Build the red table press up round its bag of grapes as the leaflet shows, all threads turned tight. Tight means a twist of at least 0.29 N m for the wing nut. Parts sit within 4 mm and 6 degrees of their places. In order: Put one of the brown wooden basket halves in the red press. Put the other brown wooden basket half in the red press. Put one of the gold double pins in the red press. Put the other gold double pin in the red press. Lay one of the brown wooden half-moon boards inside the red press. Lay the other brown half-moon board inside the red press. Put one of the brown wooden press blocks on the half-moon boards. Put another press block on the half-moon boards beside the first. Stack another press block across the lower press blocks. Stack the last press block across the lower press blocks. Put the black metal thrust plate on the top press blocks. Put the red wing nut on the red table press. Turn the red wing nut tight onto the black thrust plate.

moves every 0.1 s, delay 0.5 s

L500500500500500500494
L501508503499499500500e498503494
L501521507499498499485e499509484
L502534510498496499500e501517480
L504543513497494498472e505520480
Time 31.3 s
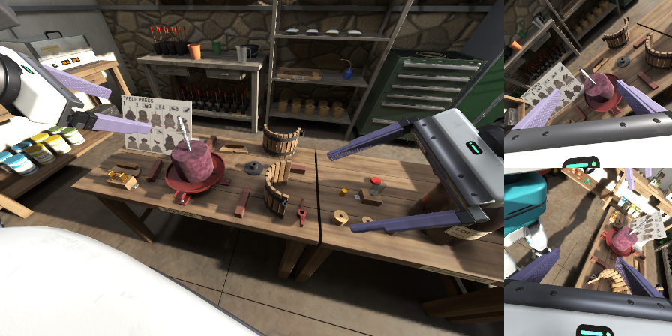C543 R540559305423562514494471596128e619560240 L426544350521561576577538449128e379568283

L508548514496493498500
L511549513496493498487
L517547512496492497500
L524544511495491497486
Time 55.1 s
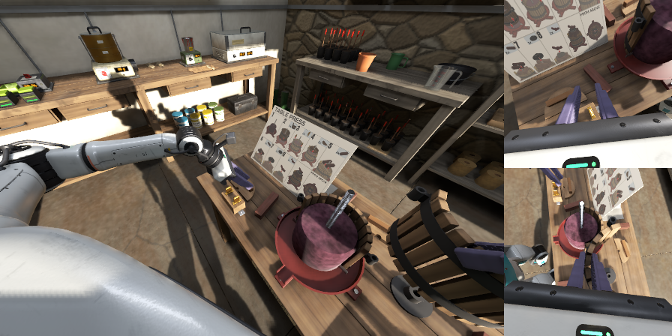C543 R574560278483588545593500536014e631543206 L494617358554582521536500407033e391554309

R458518529
R461521531 L500500500500500501500
R464524532
R472530529
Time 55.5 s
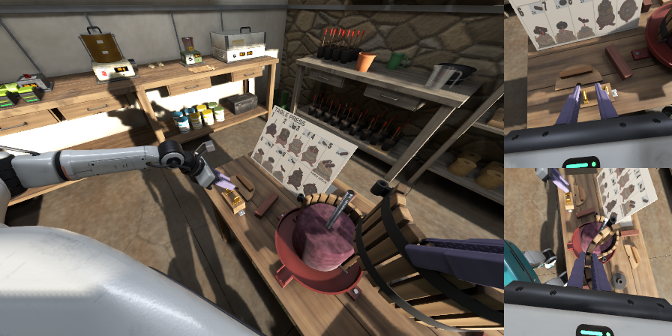C543 R552556278483588545593499536014e627533233 L477626364548581533557500418033e384551302

R481535525
R493540517
R502543510 L500500499
R507544506
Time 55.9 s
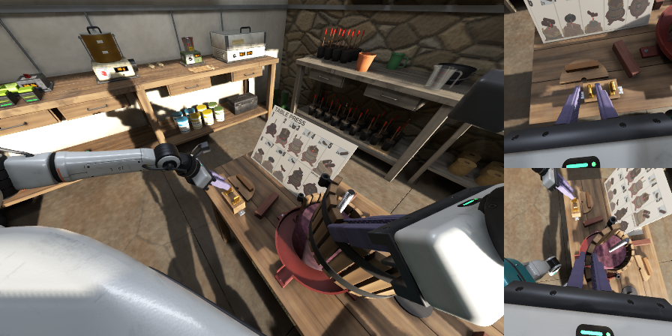C543 R533564289483588545593500536014e614533256 L473627366546582535560500420033e383550301

R509542505
R508536505
R506528503
R503515501
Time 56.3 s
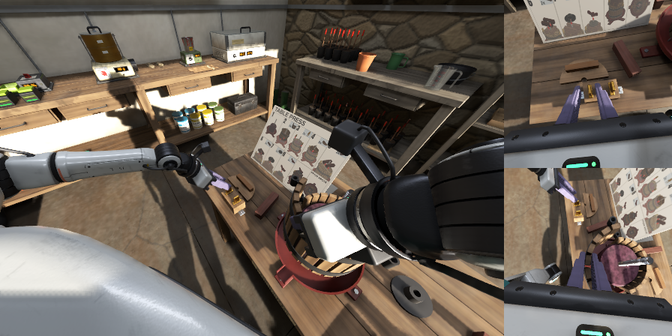C544 R524579299482588545593500536014e607541263 L473627366546582535560500420033e383550301

hold
R500499500
hold
R501499500500500499500 L500501500500500500497
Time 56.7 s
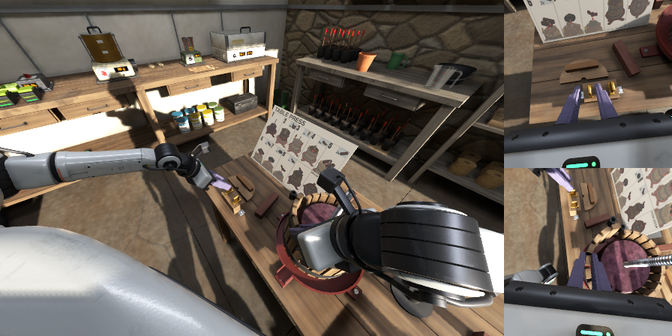C543 R527597302482587545593500536014e611553256 L473627365546582535560500420033e383550301

R502502502498500497500 L502506501
R503505504497501496500 L503511502
R505507506497501498500 L504514503
R507509506 L504515502
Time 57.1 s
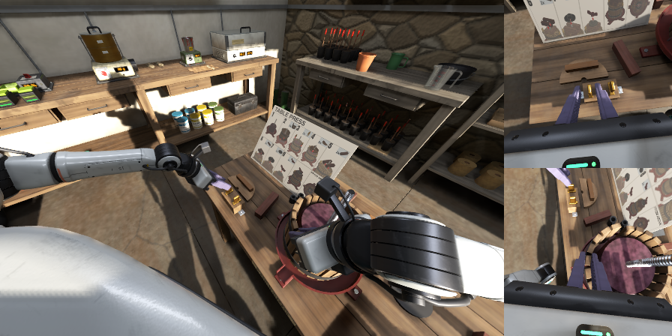C543 R527601302482588545593500536014e611555255 L473627365546582535560500420033e383550301

R508510505 L505513502500500500493
R506510503501500499500 L503511502
R503506502 L501507501
hold
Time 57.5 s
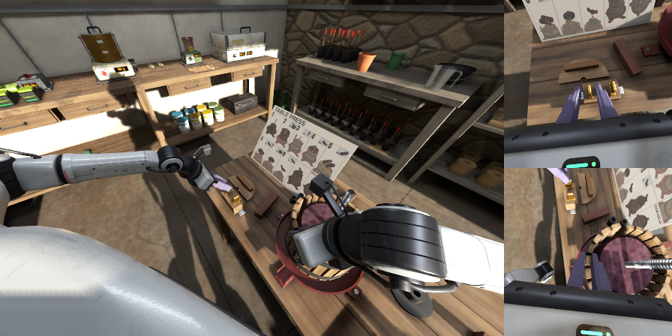C544 R528603303486590542593498536014e610555257 L474631366546582535560500420030e384552302

R501500500
R500501500500500500512 L500499500500500500477
hold
hold
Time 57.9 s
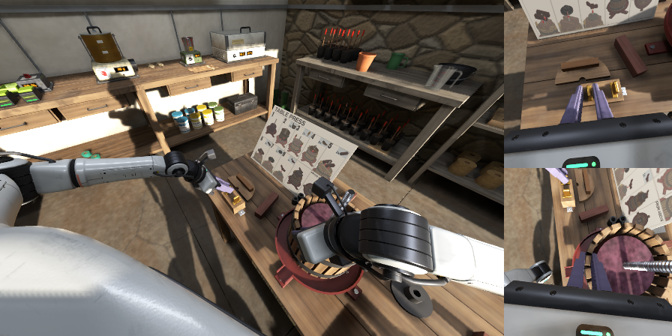C543 R531607306485589542593498536014e611557254 L476636367546582534560500420023e386556303

hold
R501501500
hold
hold
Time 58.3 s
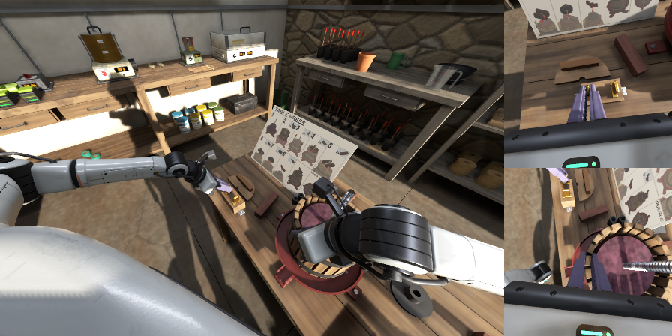C543 R531607306485589542593499536014e612557254 L476636367546582534560500420007e386556304

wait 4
L500499500
hold
hold
hold
R501489499 L500487500
R502476497e501483505 L500473500
R504467495 L501465500
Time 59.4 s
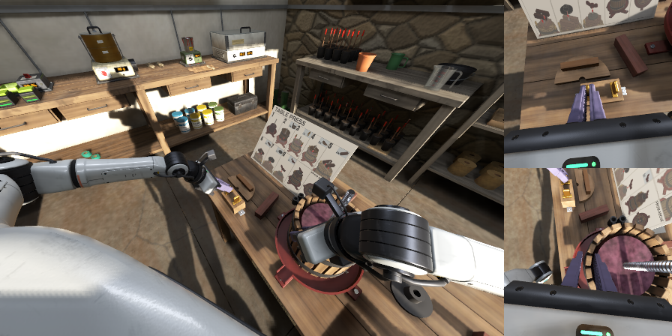C543 R531607306485589542593499536026e612557254 L476636367546582534560500420007e387556304

R510467494500499500503 L503463498
R524473492500497500500 L513463492
R538480490500496500505 L524463486
R546486490500495500500 L532464482
R549490493500494500500 L536465480
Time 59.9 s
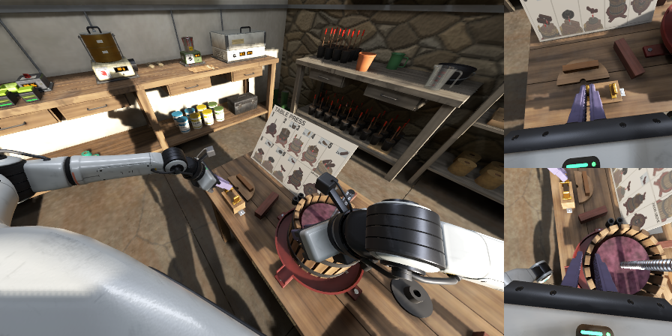C544 R531602305485589542593498536026e612554255 L476630367546582535560500420007e385553303

R549496499500494501500 L537467479e521504520
R549501504500494501505 L538467479
R548507510500494500500 L539469479500501499500
R547512515500494500503 L540470479
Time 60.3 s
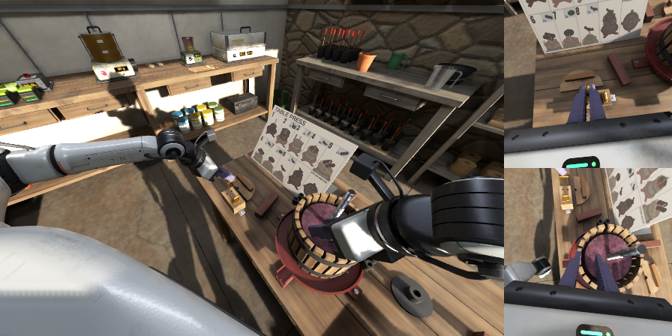C543 R541590302484589542592498539031e620547246 L481614364546582534560500420007e385550304

R544517518501494500500 L541471479
R541521520501495500500 L542472478
R538524522501495500500 L543475478500501500500
R536526524500495500505 L544480478
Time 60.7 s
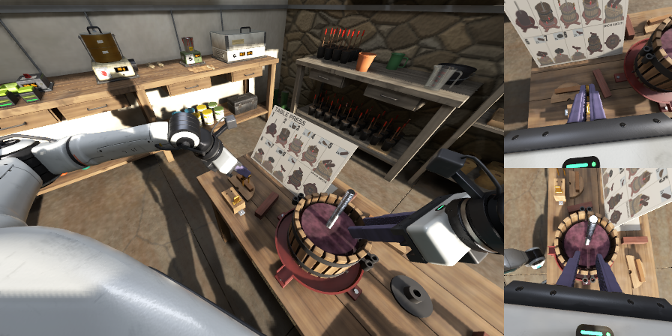C543 R563588301479589540588499547036e629545223 L497600355546582535560500420007e394552313

R534529525500495500500 L545489479e553496514
R532530525501495500500 L542500482e545498509
R531532524501495499500e495509517 L527512488
R531533523501496499500 L510520495500501499500
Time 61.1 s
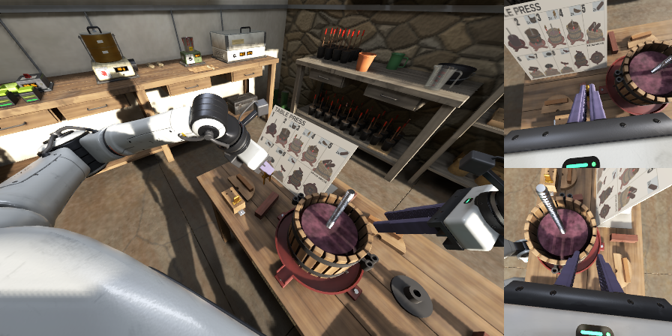C543 R582595309475589539584500554039e630547215 L515587346546582534560500420007e412554324

R530533521501496499500 L501515499
R530535518501495500500
R532535512501495500500
R532534506501495500500
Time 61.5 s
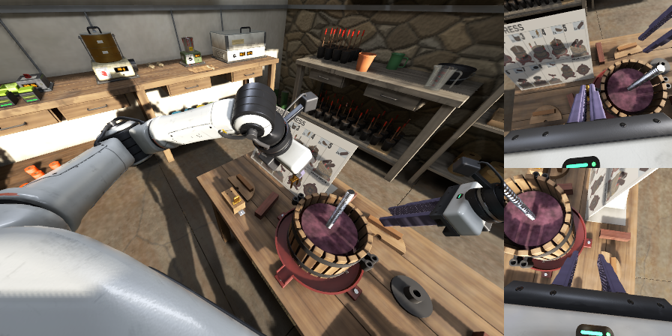C543 R597607320471588537579501561044e628551221 L534582337546582534559500419007e434553330

R526527501501496500500
R519519499500497499500
R510510499
hold
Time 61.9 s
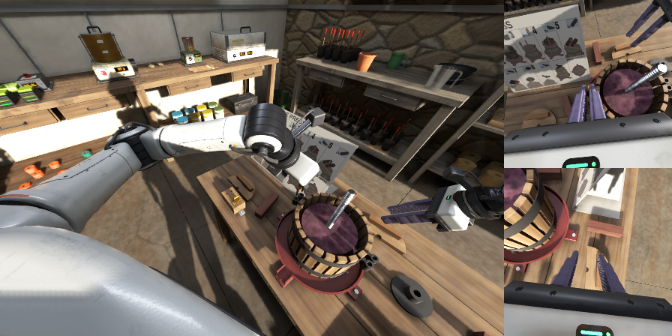C543 R610622329468588535575501566044e625556230 L537588336547582534559500419007e436556330

R501500500
hold
hold
L501504500500500501500
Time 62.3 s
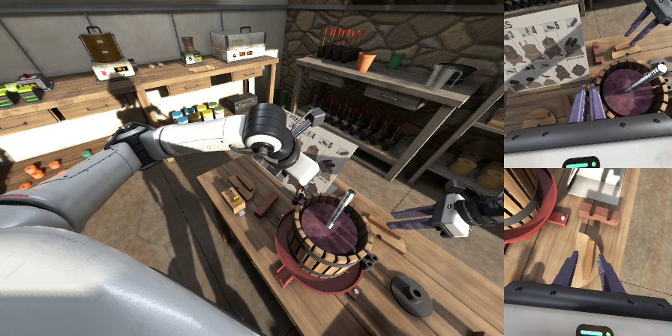C543 R621634330465588533570501571044e620561238 L537588336547582534559500419007e435556330

L501508499
L500510499
L500510500
L500513501
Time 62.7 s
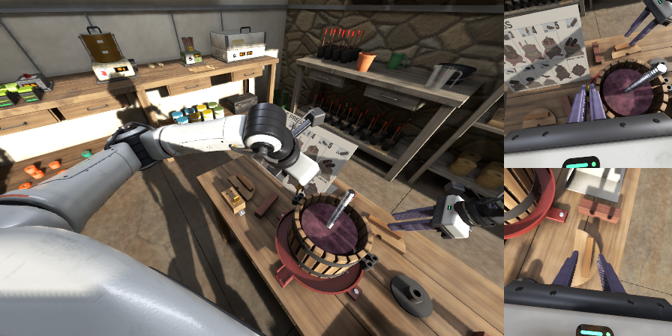C543 R622635330466588533570500571044e620561238 L537588336547582534559500419007e435556330

L500516500
L499518500
L500517500500500500517
L500511500
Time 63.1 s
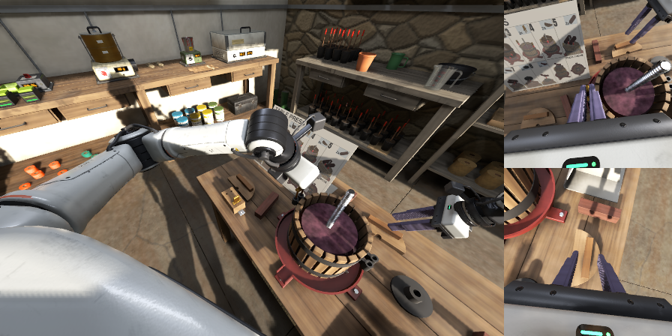C543 R622635330466588533570500571044e620561238 L537590335546582533559500419007e436557329

hold
hold
hold
hold
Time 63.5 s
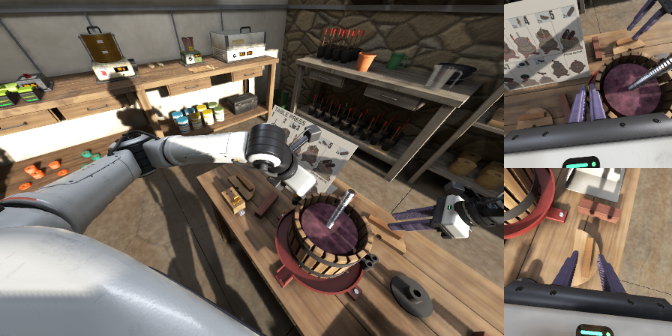C543 R622635330466588533570500571044e620561238 L537597336546582533559500419007e434560328

hold
hold
L498487499
L495476498
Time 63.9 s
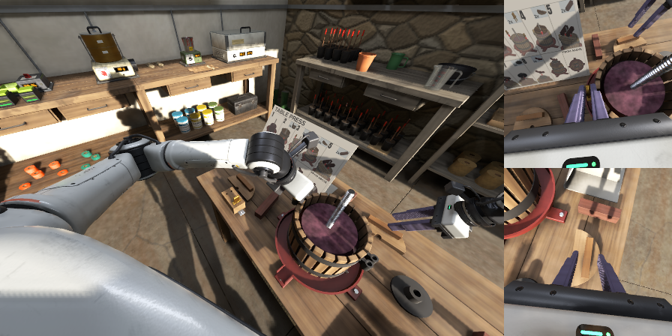C543 R622635330466588533570500571044e620561238 L537600336546582533559500419023e434562328

L487477500
L478486503500499500503
L469505509
L463522513500500500506
L460531515500500500500
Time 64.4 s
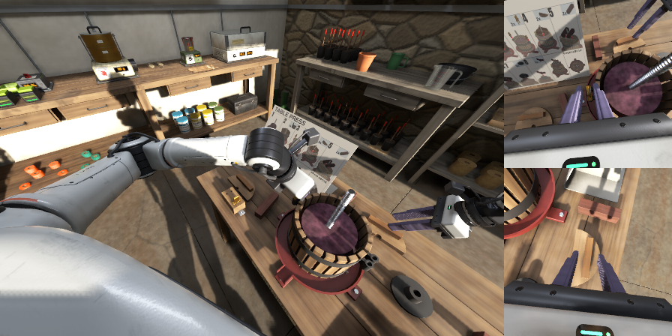C543 R622635330466588533570500571044e620561238 L536596335546582534559500419024e434561328

L459531515500499500508
L459531515
L460530515
L460531515
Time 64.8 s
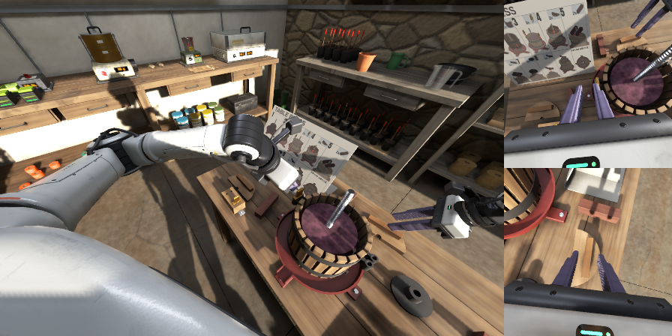C543 R622635330466588533570500571044e620561238 L526594338546582534559500419024e426558327

L460531515e465486477
L460530515500499500500
L462528514
L469523511
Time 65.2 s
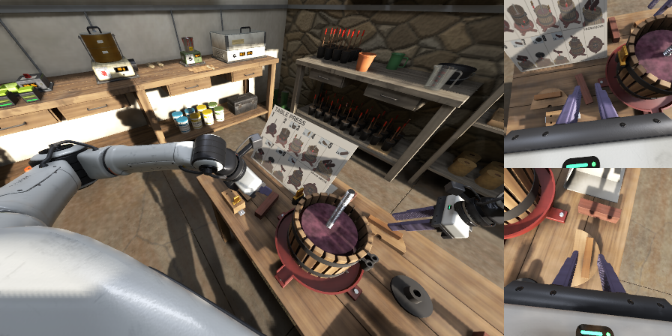C543 R622635330466588533570500571044e620561238 L508607344546582535560500420032e404559318

L478516508
L488509504
hold
hold
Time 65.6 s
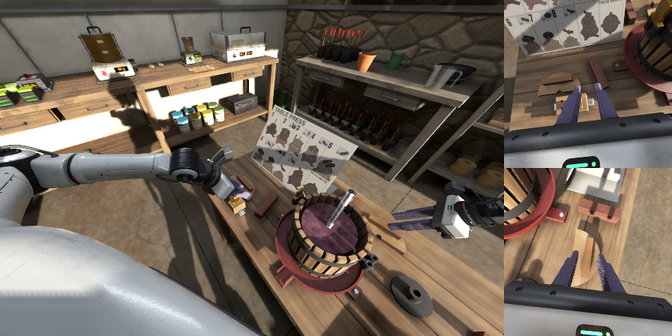C543 R622635330466588533570500571044e620561238 L490621350546582535560500420032e389554307

hold
L503510502500500500496
L505520504500500500490
L506523505
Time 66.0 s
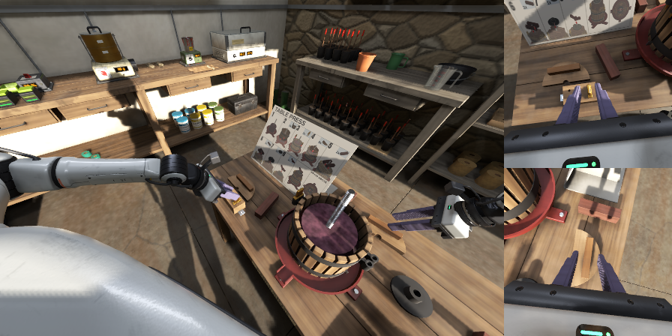C543 R622635330466588533570500571044e620561238 L482627353546582535560500420032e384551302

L506519505
L503512502500501500500
hold
L500500500
L500500500500500500478
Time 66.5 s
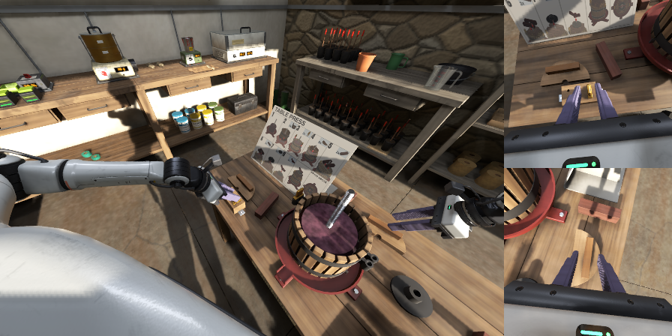C543 R622635330466588533570500571044e620561238 L483631354546582535561500420032e386554304

hold
hold
hold
hold
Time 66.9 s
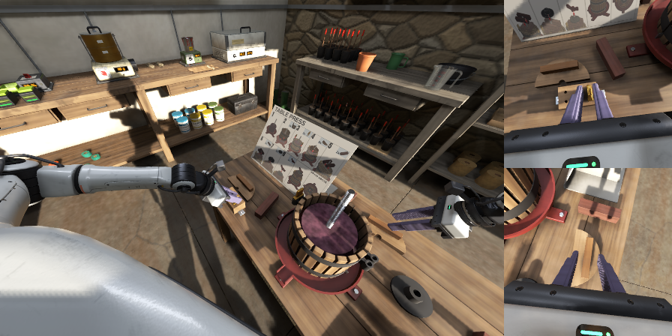C543 R622635330466588533570500571044e620561238 L485636355546582534560500420022e388557305

hold
L500488501
L500475500
L500466500
L502464498
L510465490
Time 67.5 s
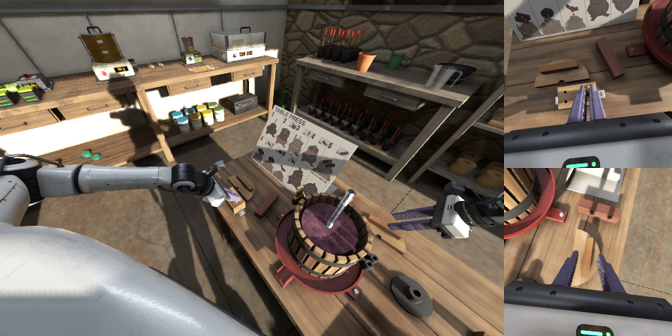C543 R622635330466588533570500571044e620561238 L485636355546582534560500420007e388557305

L518465482
L524467476e510499511
L528469472e517502516
L530470470
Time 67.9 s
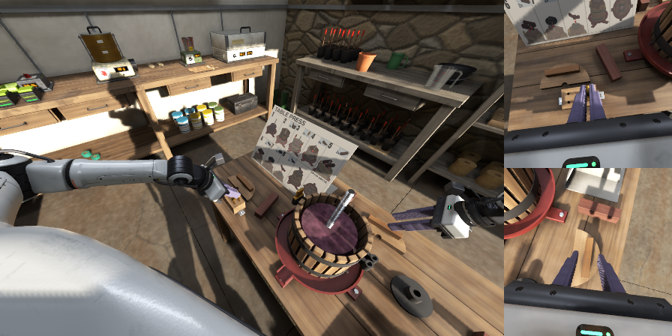C543 R622635330466588533570500571044e620561238 L485628355546582534560500420007e386554304

L530469470
L530470470
L531471470
L533472470
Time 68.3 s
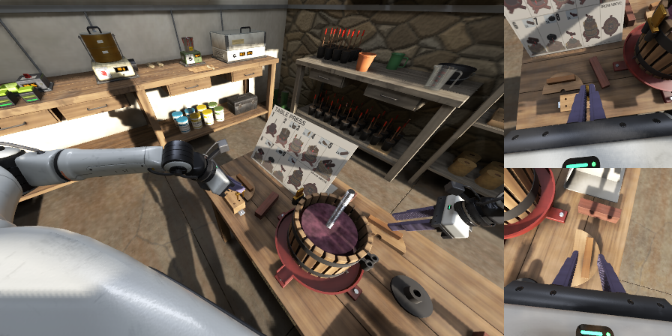C543 R622635330466588533570500571044e620561238 L492613348546582534560500420007e388552307

L534474470
L535476470e558497523
L536478471e560493519
L538481471
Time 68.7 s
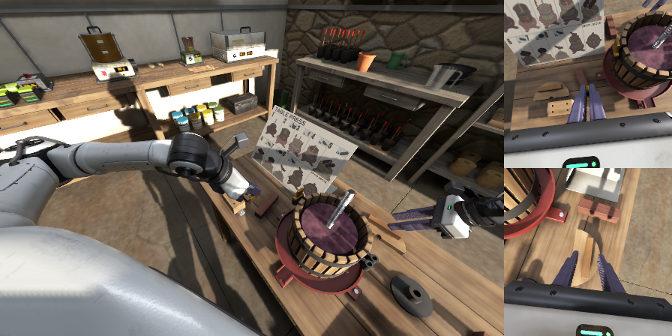C543 R622635330466588533570500571044e620561238 L505599335546582534560500420007e399555316

L539484470
L541486470500501499500e561483502
L543489472e556477498
L543493473e552473494
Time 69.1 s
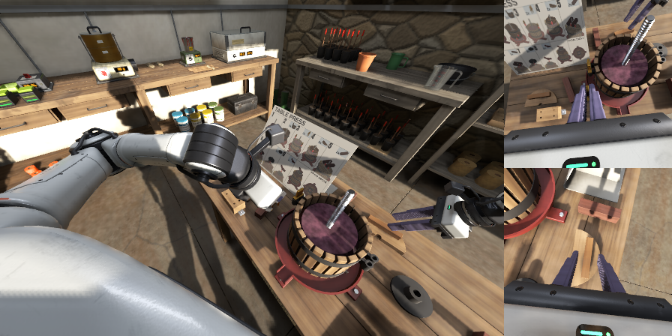C543 R622635330466588533570500571044e620561238 L519588322546582534560500420007e423556327

L544496473e549475490
L545500474e547485485
L545504476
L542509478
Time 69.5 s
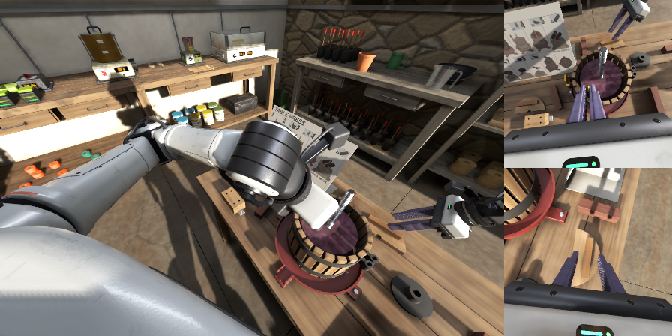C543 R622635330466588533570500571044e620561238 L536581310546582534560500420007e450551331

L537514481
L523519488
L510520495
L503514500
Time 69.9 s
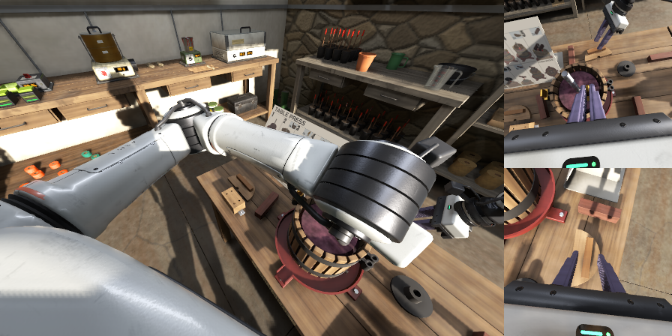C543 R622635330466588533570500571044e620561238 L556579299546582534560500420007e473541327

hold
hold
hold
R499505501 L499503499500501501500
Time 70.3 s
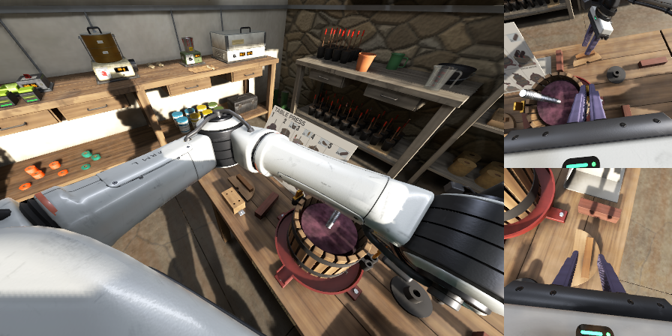C543 R622635330466588533570500571044e620561238 L571585291546582534560500420007e487543320

R498511502501500500496 L498507498
R497514503 L499509499
R498514503501500500493 L500510500
R497514503 L500513500
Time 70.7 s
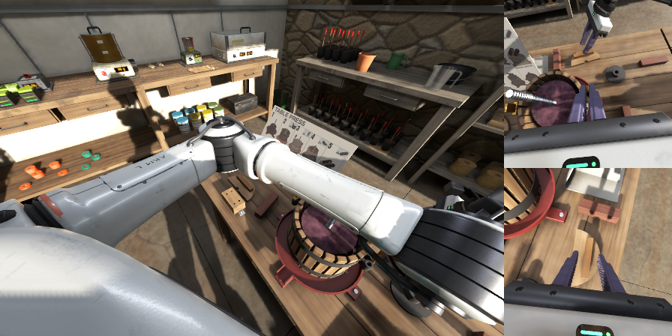C543 R622635330466588533570500571044e620561238 L572589291547582534559500419007e487545319

R497514503 L500516500
R498512503 L499518500
R499510502 L499516500
R499506501 L500510499
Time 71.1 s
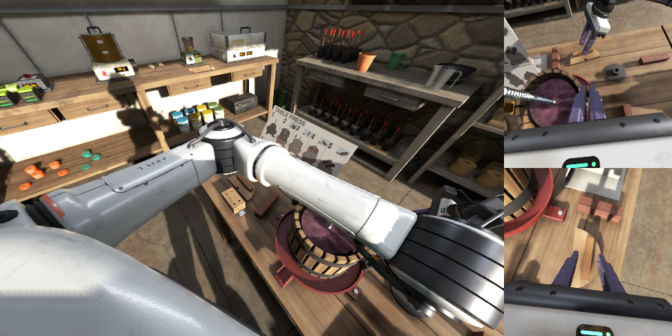C543 R621639331466588534570500571037e619563239 L571592290546582534559500419007e487546319

R500502500500501501497 L500503500500500501500
R500500500
R500500500500500500500 L500500500500500500517
R499500500500500500463
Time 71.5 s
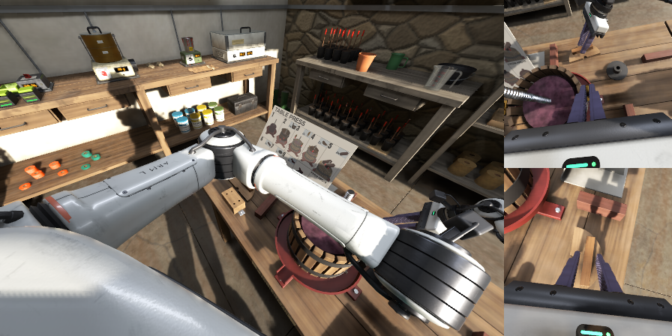C543 R620645332466587534570500571037e616565242 L571599290546582534559500419007e486549319

R500500500500500500500
hold
hold
hold
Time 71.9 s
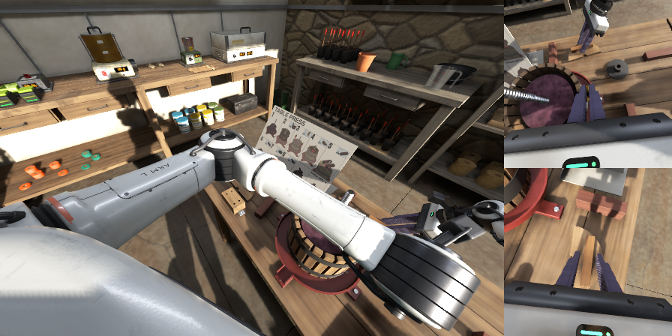C543 R620646332465587535571500571037e615566242 L571601290546582534559501419007e486550319

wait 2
R500488500 L498488499
R499475500 L495475499
R494464501 L488468501500497500500
R488461501 L480471506500493501503
R481459502500501500500 L469481516500489501500e487482511
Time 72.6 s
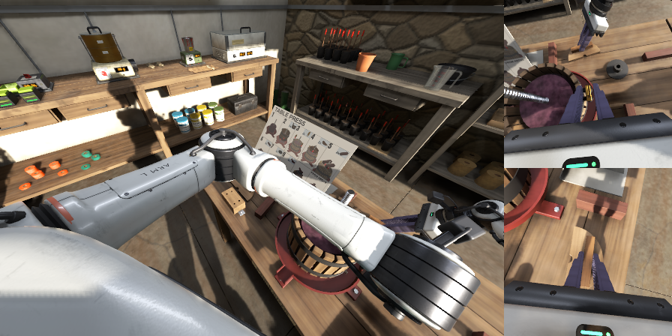C543 R620646332465587535571500571019e615566242 L572600290546582534559500419024e486551319

R476457503 L459492525500484501505e478475516
R473457503500501500500 L455498531499482501500e472472517
R472458503500502501500e504492496 L456501532499482501503e471472515
R472460502500502501500e504486498 L459506533499481501500e470480511
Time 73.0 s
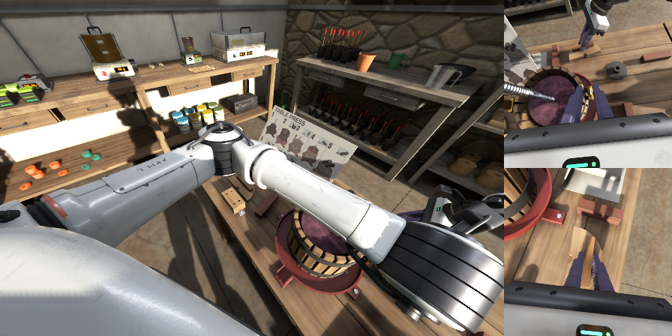C543 R619637332466587535571500571019e619563239 L569592290545582534560500420024e485547320

R471460502500502501500 L462509534499481501500e471482510
R468461501500502501500 L464512536499481501500e471491509
R466464499500502500500 L465514538499482501505e470502508
R463468496500502500500 L467518540499482501500
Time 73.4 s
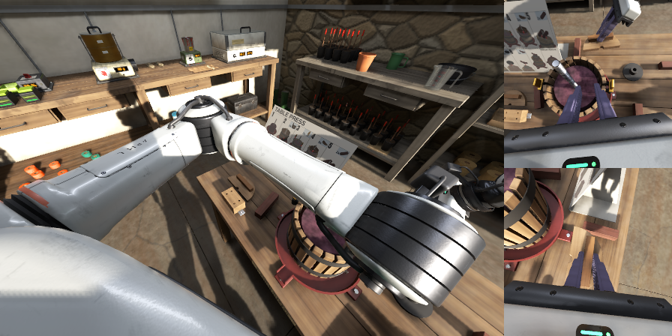C543 R610619333467587535572499570019e623556235 L553586299537583542575500434029e477537326

R459475493500503501500 L469521541499482501500
R456483488500504501500 L472523541499482501500
R456491484500503501500 L474524540499482501505
R458499482500502501500 L476526541500482500500
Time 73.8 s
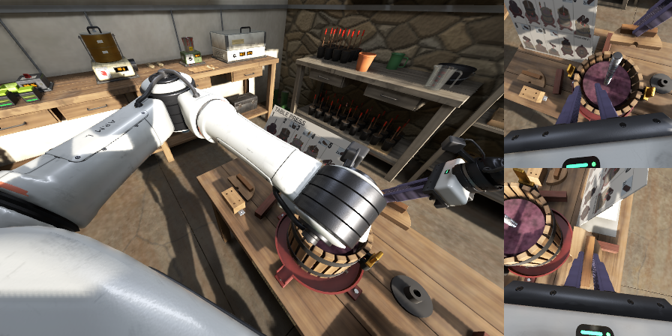C543 R597601334468587537574500567019e625550235 L536590314523584550591500458032e463530330

R463506482500502501500 L477527541500483500500
R472510484 L478528540499483500500
R481511487 L479528540499483500503e491511499
R491507493 L479528540500483500500e494510499
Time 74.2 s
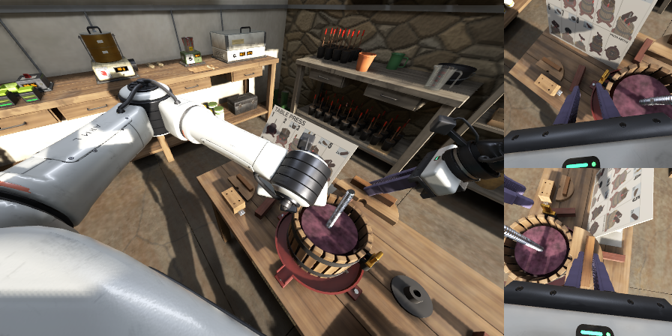C543 R579590330470587538578499563019e625546235 L522598332508585552599500484037e451535333

R497502498 L479529539500483499500e497511499
L479529539499483499500
L479528538499483499500
L478525535500483499500
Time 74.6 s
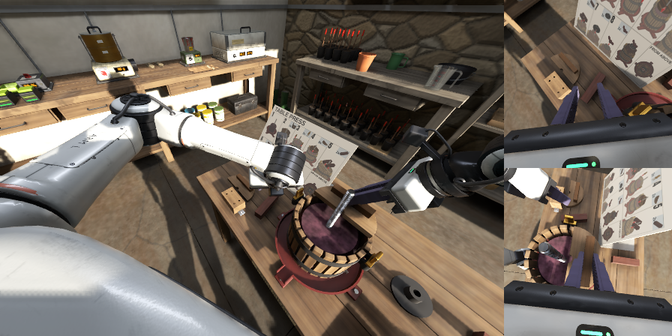C543 R564592323470587540579499561019e625547235 L511610349494586551599500510042e443541333

L478522532500483499500
L482516525500486499500
L486511517500491500500
L493505509500496500500
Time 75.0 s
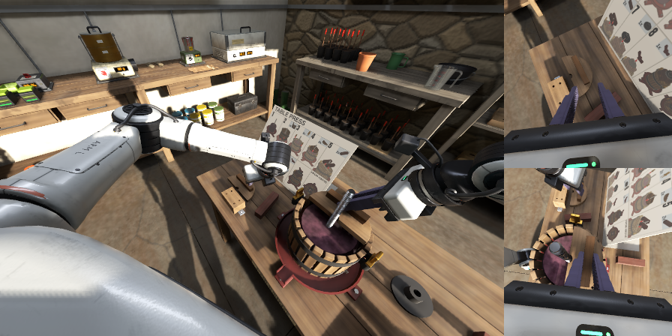C543 R561594321470587539579500561019e625548235 L502623367482587547593501536045e441546332

hold
hold
L500500499501500500500
L500500500
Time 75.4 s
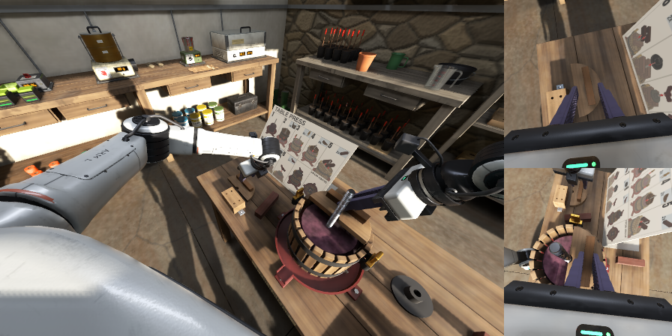C543 R561594321470587539579500561019e625548235 L492632380472587540582500558045e443551331

hold
R500501500 L500501500500500500497
R500505500 L500507501
R500510500500501500500 L499514503500500500493
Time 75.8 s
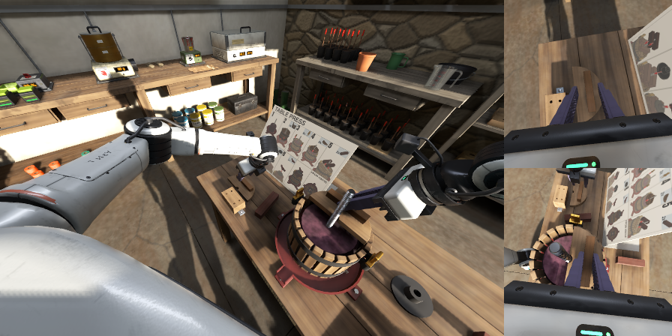C543 R561594321470587539579500561019e625548235 L490634383470587539579500561045e444552331

R500513499 L498518503500500499500
R499513499 L498519503500500499496
R500513500 L498518503
R500512500 L499515502
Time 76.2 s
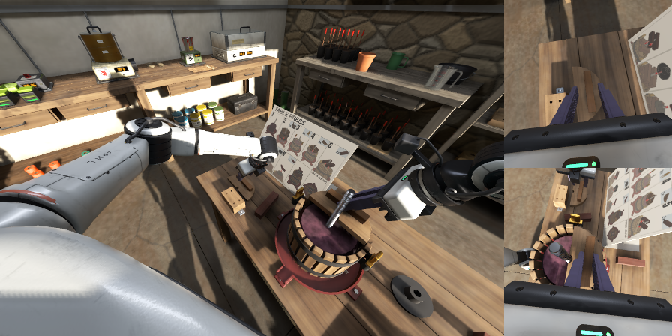C543 R561594321470587539579500561019e625548235 L490634383470587539579500561045e444552331

R500507499 L499508501
hold
hold
R500502500500500499513 L500501500499500500466
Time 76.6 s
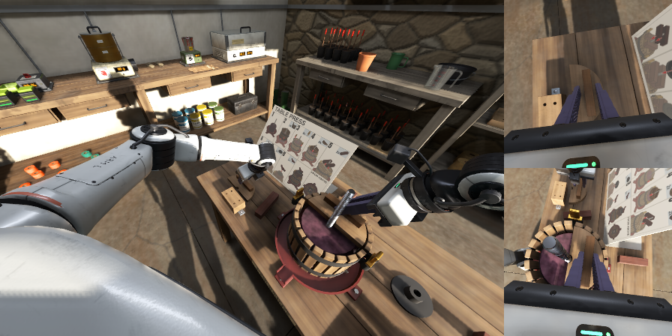C543 R561599321470587540580500560019e625551234 L490642384471587539579499561034e445555330

hold
hold
hold
hold
